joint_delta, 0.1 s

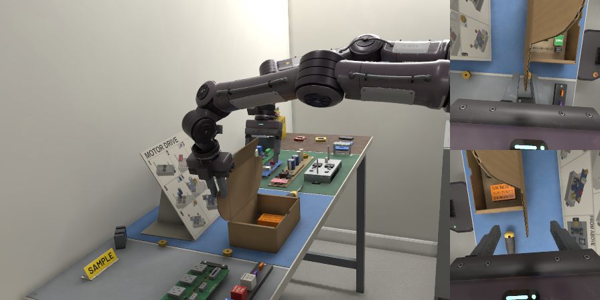R joints 97 10 -123 34 -65 47 34, 679 -145 180, 0 33 -94, 100 -1 0, 85. L joints 98 9 -130 34 -60 52 37, 682 150 179, 0 -33 -94, -100 1 0, 18. Torso joints 844. Base. Camera 151 1111 616, 44 -85 -28, -89 -44 -8

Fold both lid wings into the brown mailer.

R500502502503500497500500 L501503504505498496500500 B500500500
